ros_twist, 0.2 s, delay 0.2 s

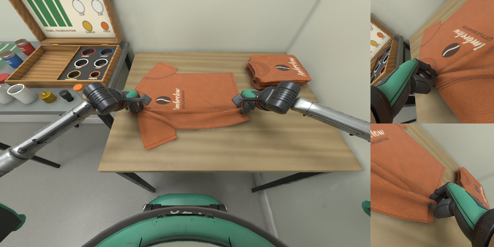R 476 -227 16, 0 -1 -100, 100 1 0, 0, tips 16 46 121, 22 59 125, 3 54 124, -12 52 122, -28 54 109. L 474 193 16, 1 0 -100, -100 -1 -1, 0, tips 18 -53 118, 26 -62 126, 5 -54 123, -12 -54 122, -27 -56 109. Base. Head 0 50. Camera 133 0 470, 53 0 -85, 0 -100 0

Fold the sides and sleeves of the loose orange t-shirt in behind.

right_twist: {linear: {x: 0.004, y: -0.001, z: 0.015}, angular: {x: 0.00, y: 0.00, z: 0.00}}
right_gripper: {position: 0.000}
right_thumb: {thumb_x: 0.000, thumb_y: 0.000, thumb_z: 0.000}
right_index: {index_x: 0.000, index_y: 0.000, index_z: 0.000}
right_middle: {middle_x: 0.000, middle_y: 0.000, middle_z: 0.000}
right_ring: {ring_x: 0.000, ring_y: 0.000, ring_z: 0.000}
right_little: {little_x: 0.005, little_y: -0.005, little_z: 0.000}
left_twist: {linear: {x: -0.001, y: -0.002, z: 0.013}, angular: {x: 0.00, y: 0.00, z: 0.00}}
left_gripper: {position: 0.000}
left_thumb: {thumb_x: 0.000, thumb_y: 0.000, thumb_z: 0.000}
left_index: {index_x: 0.000, index_y: 0.000, index_z: 0.000}
left_middle: {middle_x: 0.000, middle_y: 0.000, middle_z: 0.000}
left_ring: {ring_x: 0.000, ring_y: 0.005, ring_z: 0.000}
left_little: {little_x: 0.000, little_y: 0.000, little_z: 0.000}
cmd_vel: {linear: {x: 0.000, y: 0.000}, angular: {z: 0.00}}
head: {pan: 0.00, tilt: 0.00}
